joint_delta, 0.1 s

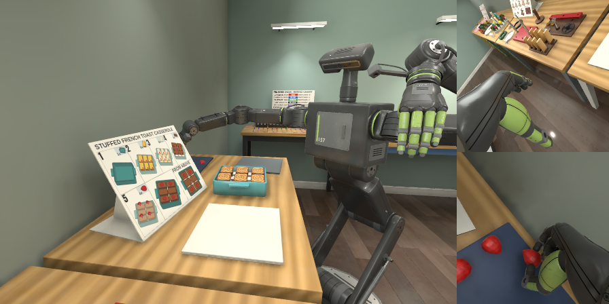R joints 92 58 -104 60 79 -46 31, 618 -514 897, -1 -1 -100, 94 -35 0, 14, tips 17 25 106, 17 65 108, 6 43 71, -10 40 63, -21 39 57. L joints 107 82 -62 128 83 -109 63, 352 369 1140, 1 0 -100, -91 -42 -1, 96, tips 15 12 123, 21 -106 124, 4 -106 125, -13 -107 122, -28 -104 102. Torso joints 386. Base. Camera 954 623 1247, -49 -84 -23, -86 51 0

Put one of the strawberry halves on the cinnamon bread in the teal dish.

R557561498661429425604499t500500500i500499500m500500500r500500500l501500500 L500500500500500500500500 B500500500
